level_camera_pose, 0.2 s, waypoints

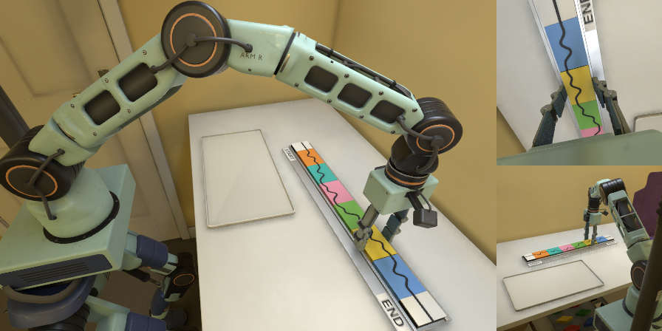R 258 487 329, 0 100 0, -96 0 -26, 57. Base. Camera 526, -2 64 77, 100 4 0
R564622332500600500404500474057 B500500500

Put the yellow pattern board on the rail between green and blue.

R564622332500600500404500474072
